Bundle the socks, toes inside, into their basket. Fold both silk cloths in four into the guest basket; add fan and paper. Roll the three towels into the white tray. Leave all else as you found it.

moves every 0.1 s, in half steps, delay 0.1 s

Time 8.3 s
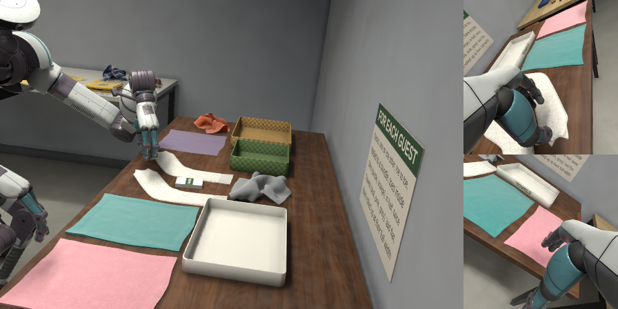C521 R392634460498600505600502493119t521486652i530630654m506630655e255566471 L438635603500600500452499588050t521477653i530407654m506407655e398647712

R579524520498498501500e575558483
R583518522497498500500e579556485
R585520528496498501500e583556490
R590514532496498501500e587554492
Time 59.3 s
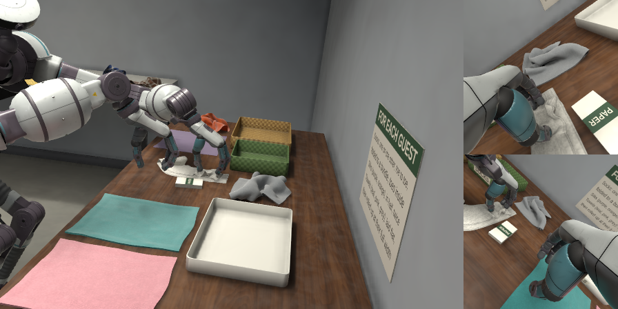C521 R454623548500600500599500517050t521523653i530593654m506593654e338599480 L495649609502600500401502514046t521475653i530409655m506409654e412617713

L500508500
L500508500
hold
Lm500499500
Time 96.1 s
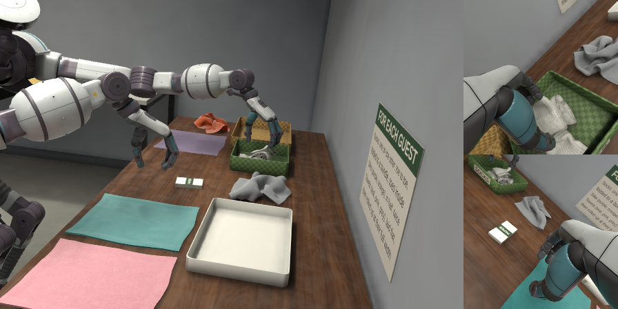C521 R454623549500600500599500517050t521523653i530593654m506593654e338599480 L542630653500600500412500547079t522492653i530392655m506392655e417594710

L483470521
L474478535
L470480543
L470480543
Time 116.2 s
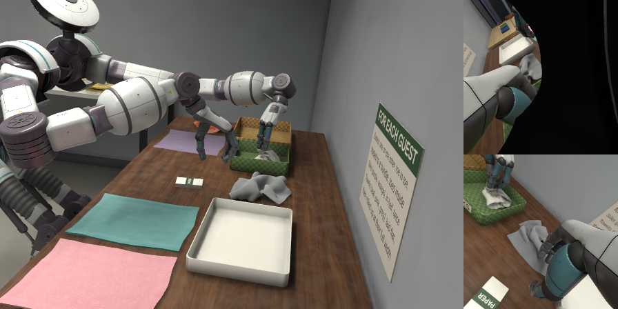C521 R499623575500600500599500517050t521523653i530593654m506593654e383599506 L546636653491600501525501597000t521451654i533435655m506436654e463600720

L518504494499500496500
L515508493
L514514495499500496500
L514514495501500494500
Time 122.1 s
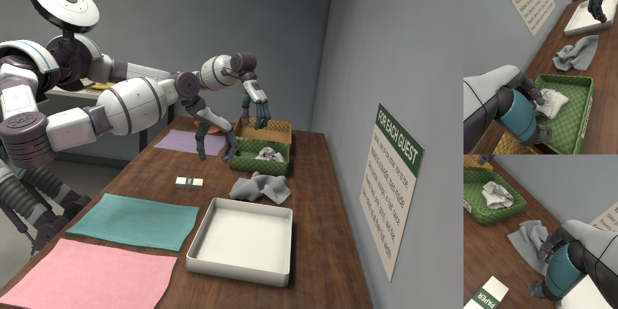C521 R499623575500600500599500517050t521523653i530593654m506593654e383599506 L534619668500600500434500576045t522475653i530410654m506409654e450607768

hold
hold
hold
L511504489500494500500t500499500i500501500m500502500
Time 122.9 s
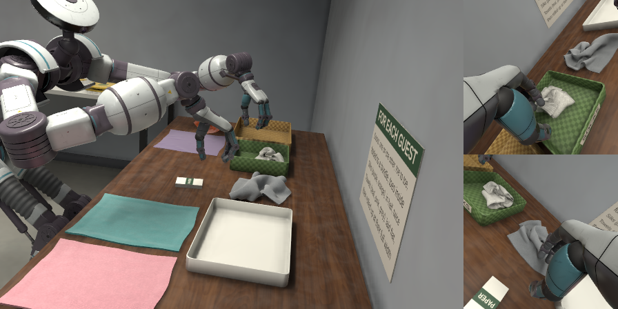C521 R499623575500600500599500517050t521523653i530593654m506593654e383599506 L536620665501600499422502562033t522469653i529415654m506415654e451608765

L529510473499482496500t500497500i500504500m500505500
L528512471496482495500m500501500e511500474
L530512470496484495500t501489497i500508498m500503499
L529514473499484496500t500499500i500501500m500501500
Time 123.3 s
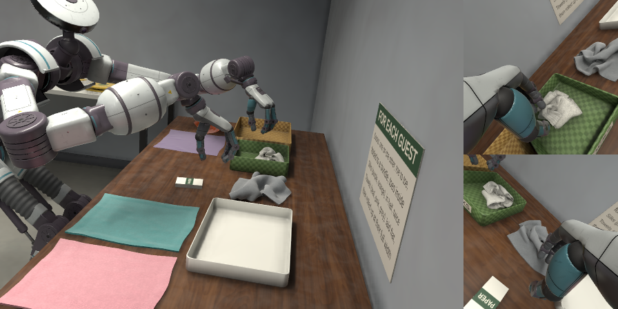C521 R499623575500600500599500517050t521523653i530593654m506593654e383599506 L542622659504600498415504552025t521465653i529421654m506419654e453608759

L528514471499484496500t500495499i500503499m500503499
L526516475498486494500t501490497i500506498m500505498
L521520479498488494500t500502500i500499500m500499500
L521522484499490496500t499505501i500496501m500498501
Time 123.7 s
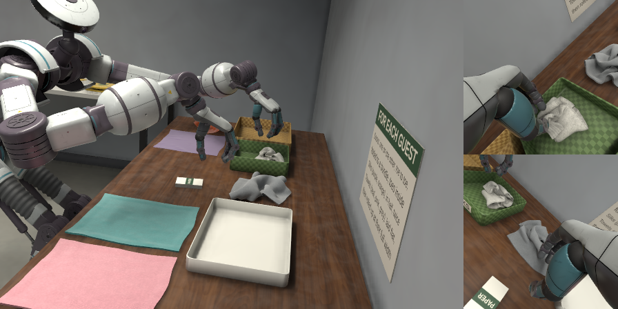C521 R499623575500600500599500517050t521523653i530593654m506593654e383599506 L548625653507600497410507543010t522456651i529427653m506423653e455609753

L521522484499490496500m500497502
L521522481499490496500
L521522481499490496500t500501501
L519520483499490496500
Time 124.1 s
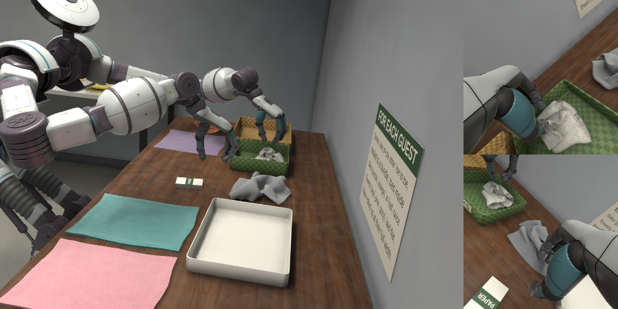C521 R499623575500600500599500517050t521523653i530593654m506593654e383599506 L552630650509600497407510536022t521463653i529422654m506420655e456611748

L518520484498492497500
L513520490498494497500
L508520497
L502518499
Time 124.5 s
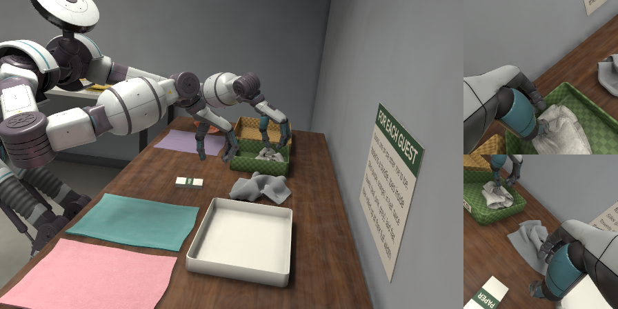C521 R499623575500600500599500517050t521523653i530593654m506593654e383599506 L556634647511599496406512531022t521463653i529421654m506420655e456613745

L499518498
L499518498
L500518500e500502503
hold
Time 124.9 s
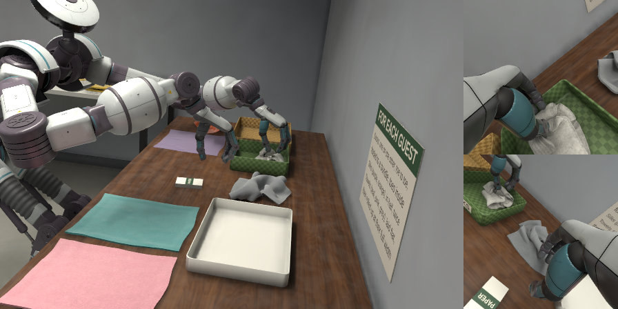C521 R499623575500600500599500517050t521523653i530593654m506593654e383599506 L556637647511599496406512531022t521463653i529421654m506420655e456615746

L500504500
hold
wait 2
L502502499
L503508500
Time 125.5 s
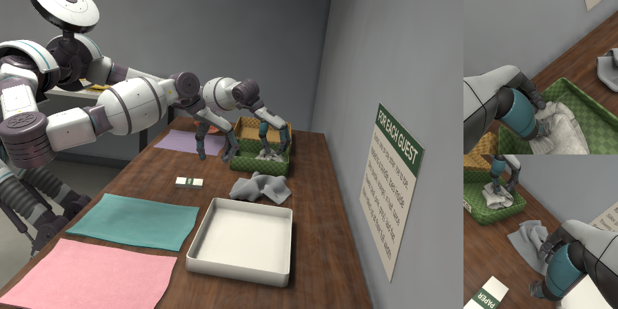C521 R499623575500600500599500517050t521523653i530593654m506593654e383599506 L556638647512599496406512531022t521463653i529421654m506420655e456615746

L503510500
L500510500
L500510500
L500510500
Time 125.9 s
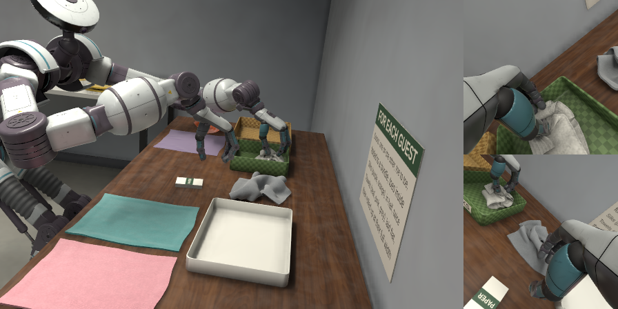C521 R499623575500600500599500517050t521523653i530593654m506593654e383599506 L556640647512599496406512531022t521463653i529421654m506420655e455616746

L503510500
L502510499
hold
hold
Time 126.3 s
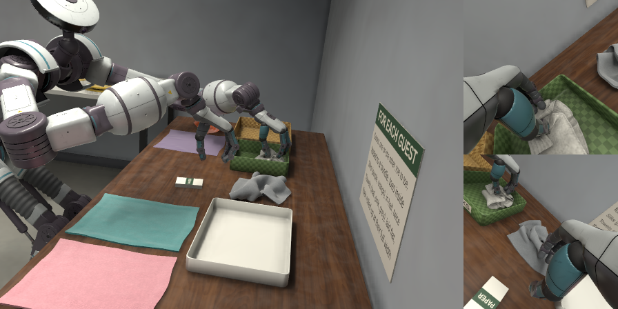C521 R499623575500600500599500517050t521523653i530593654m506593654e383599506 L556642647512599496406512531022t521463653i529421654m506420655e455617745

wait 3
Lt500499500i500499501m500501500
L498502501t500496500i500502501m500504500
L497502502t500495500i500504500m500505500
L496500501t500495500i500506500m500506500
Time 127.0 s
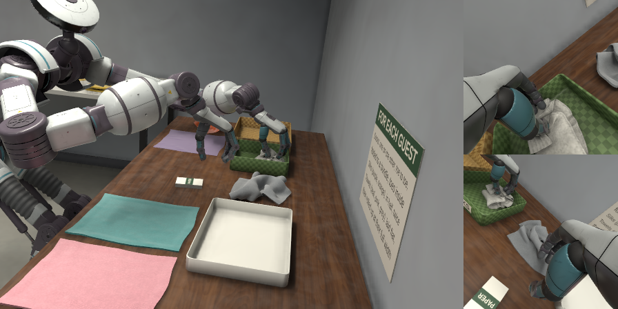C521 R499623575500600500599500517050t521523653i530593654m506593654e383599506 L556643647512599496406512531017t521460653i529423655m506423655e455617746

L496500501t500495500i500506500m500506500
L494500502t500495500i500505500m500506500
Lt500495500i500506500m500506500
L496500501t500495500i500507500m500506500
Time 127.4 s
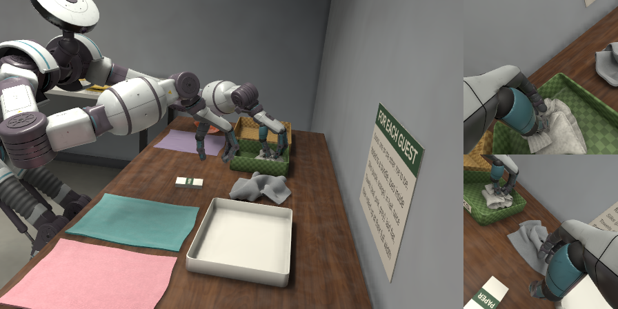C521 R499623575500600500599500517050t521523653i530593654m506593654e383599506 L555642647512599496406512531006t521455653i529428655m506429655e455617746

L496500501t500495500i500506500m500506500
L494500502t500495500i500507499m500506499
L495500504t500494499i500507498m500506499
Lt500492499
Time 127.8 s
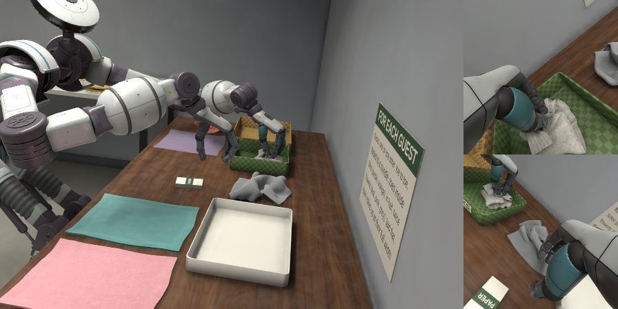C521 R499623575500600500599500517050t521523653i530593654m506593654e383599506 L554642648512599496406512531000t521452654i530433656m506436655e455618747

Lt501485495i500511496m501504498
Lt503474490i499518493m501507496
Lt504464484i498525489m501511494
hold
hold
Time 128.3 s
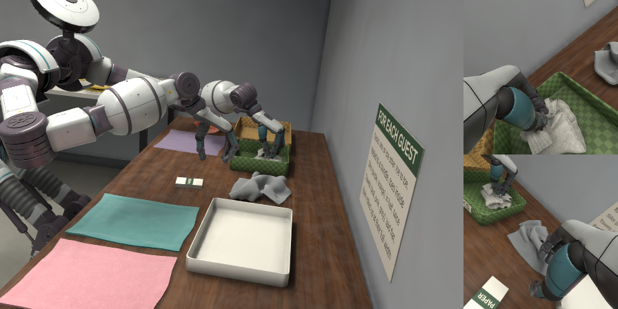C521 R499623575500600500599500517050t521523653i530593654m506593654e383599506 L554643648512599496406512531000t520451654i531437655m505438655e454618747

hold
hold
Lm502512493
hold
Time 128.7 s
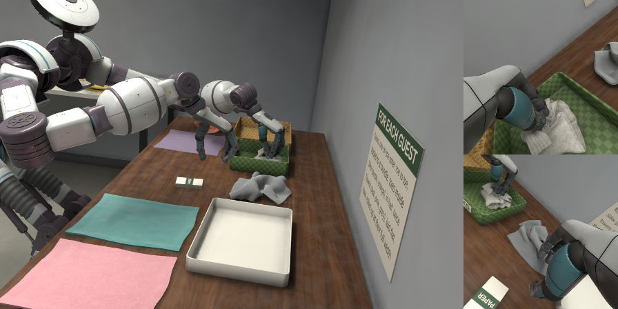C521 R499623575500600500599500517050t521523653i530593654m506593654e383599506 L554642648512599496406512531000t518449653i532439654m505437655e454618747

hold
L499496498
L497490500
L496486501
L497488502
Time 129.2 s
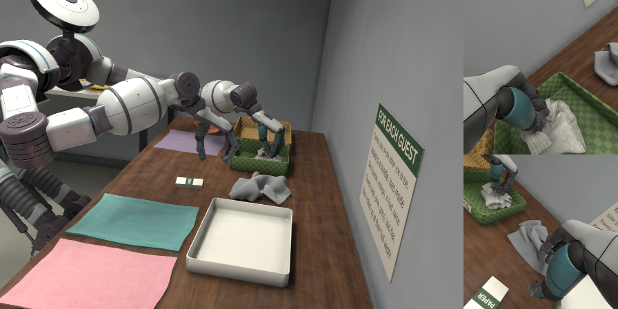C521 R499623575500600500599500517050t521523653i530593654m506593654e383599506 L554641648512599496406512531000t518449653i532439654m505437655e455617748

L497488500
L497488500501500502500
L496488501502500503500
L492488503503500508500
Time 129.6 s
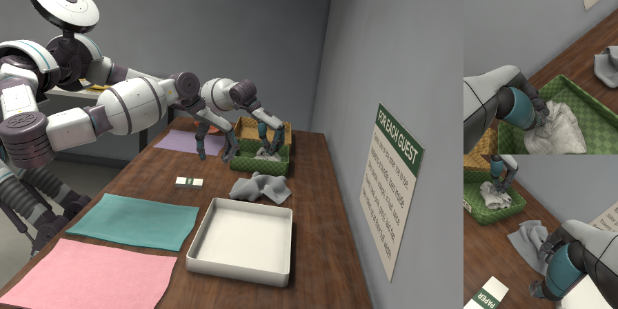C521 R499623575500600500599500517050t521523653i530593654m506593654e383599506 L553639648511599496406512531000t518449653i532439654m505437655e455616748

L491488502503500510500
L491486502504500512500
L491488502504500512500
L492488503503500510500
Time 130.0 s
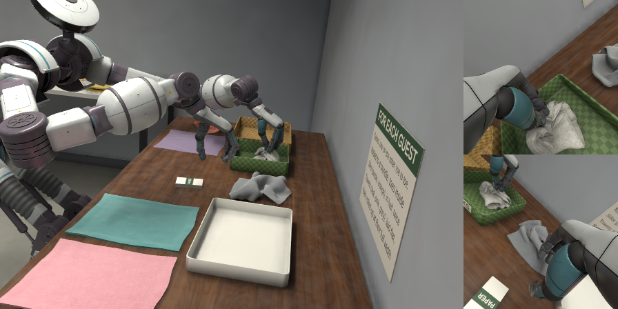C521 R499623575500600500599500517050t521523653i530593654m506593654e383599506 L551636649504600499405504532000t518449653i532439654m505437655e456613746

L496494501502500506500
hold
L499500498501500502500
hold
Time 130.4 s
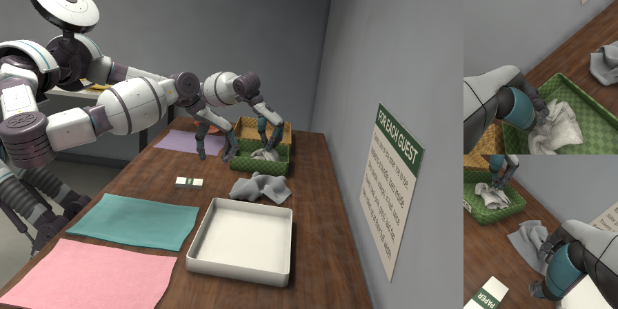C521 R499623575500600500599500517050t521523653i530593654m506593654e383599506 L550635649500600500405500532000t518449653i532439654m505437655e457612745

hold
hold
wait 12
L494500502e499496508
L488500501e497496512
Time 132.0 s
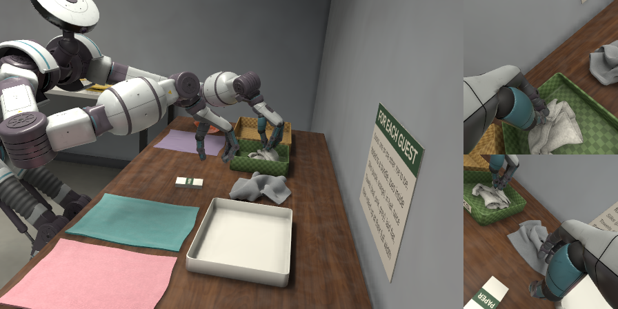C521 R499623575500600500599500517050t521523653i530593654m506593654e383599506 L549635649500600500405500532000t518449653i532439654m505437655e457612745

L485500504
L484500502
L484500502
L484500502
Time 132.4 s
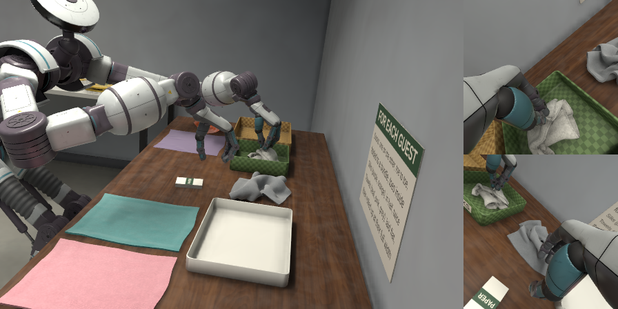C521 R499623575500600500599500517050t521523653i530593654m506593654e383599506 L546635649500600500405500532000t518449653i532439654m505437655e456612747

L485502504
L484506502
L484508502
L484510502
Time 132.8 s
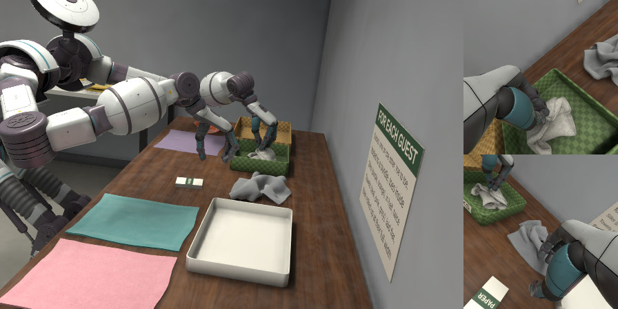C521 R499623575500600500599500517050t521523653i530593654m506593654e383599506 L543636650500600500405500532000t518449653i532439654m505437655e455613750

L484508502
L484508502
L485510504
L487512503
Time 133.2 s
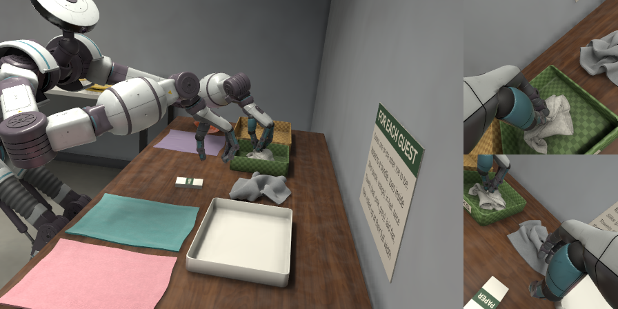C521 R499623575500600500599500517050t521523653i530593654m506593654e383599506 L540638650500600500405500532000t518449653i532439654m505437655e454614751

L488512501
L487512500
L488512501
L488512501
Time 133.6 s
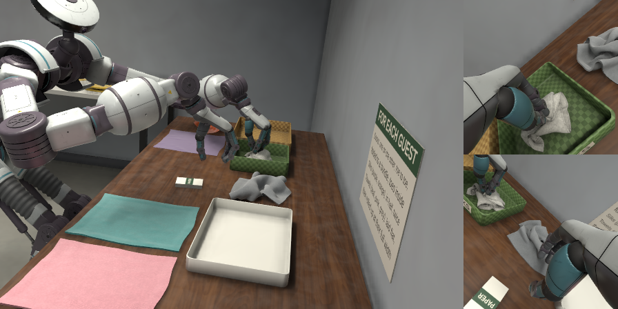C521 R499623575500600500599500517050t521523653i530593654m506593654e383599506 L538640651500600500405500532000t518449653i532439654m505437655e453616753

L493508500
hold
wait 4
L498502501
L498504501
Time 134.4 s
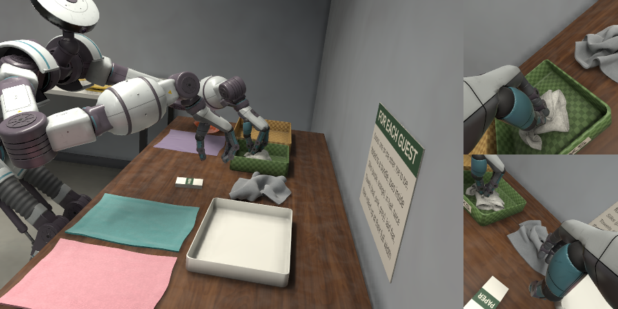C521 R499623575500600500599500517050t521523653i530593654m506593654e383599506 L536641651500600500405500532000t518449653i532439654m505437655e453617754

L498506501
L498504501
hold
hold
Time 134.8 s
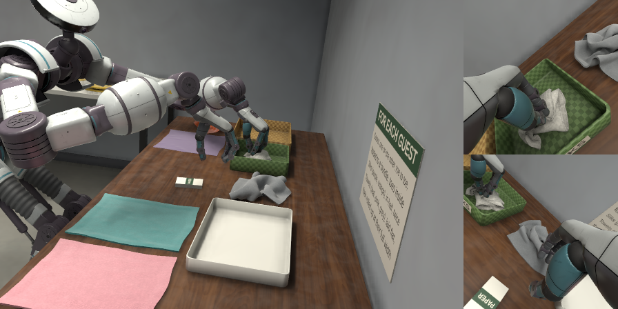C521 R499623575500600500599500517050t521523653i530593654m506593654e383599506 L536642651500600500405500532000t518449653i532439654m505437655e452618754

hold
L500502500
hold
Lt506469487i497518492m502511494
L500498500t505484493i498506496m501502496
Lt504505498i499489500m501488499
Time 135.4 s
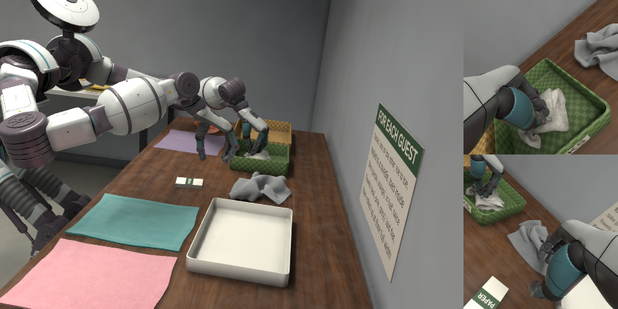C521 R499623575500600500599500517050t521523653i530593654m506593654e383599506 L536643651500600500405500532000t518448653i530439654m505436656e452618754

Lt505514500i500483501m500483500
Lt505520501i499481501m500486501
Li499486500m500492501
Lt500507501i500495500
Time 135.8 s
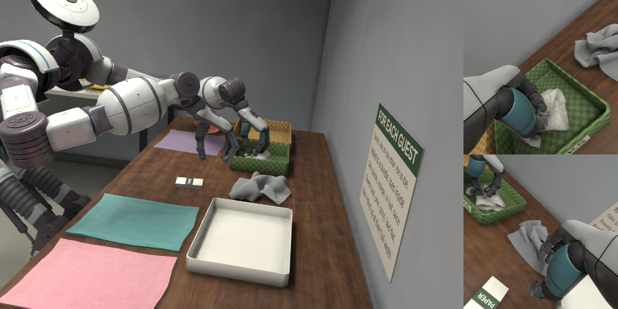C521 R499623575500600500599500517050t521523653i530593654m506593654e383599506 L536642651500600500405500532019t522462653i530422655m506422654e452618754

Lt500501500m500498500
Lt500499500i500502500
hold
Lt500499500i500501500
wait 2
